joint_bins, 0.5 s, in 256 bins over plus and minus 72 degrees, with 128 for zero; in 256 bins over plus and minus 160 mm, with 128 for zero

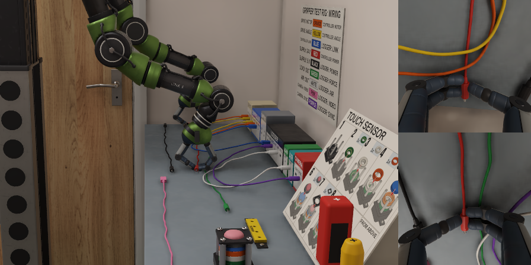R joints 3 14 58 1 -111 2, 450 -235 -3, 1 0 -100, 100 -7 1, 6, tips 0 -12 126, 12 10 129, -12 11 129. L joints 15 21 46 -10 -106 -14, 469 344 -3, 1 1 -100, -100 -1 -1, 5, tips 0 13 126, 12 -9 128, -12 -10 128. Torso joints 840. Base. Camera 301 -1925 527, 9 97 -23, 100 -9 1

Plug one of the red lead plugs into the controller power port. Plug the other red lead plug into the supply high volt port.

128 105 174 128 128 128 0 128 126 130 128 130 129 128 130 128 129 102 181 127 122 126 0 128 128 128 128 128 128 128 128 128 129 128 128 128
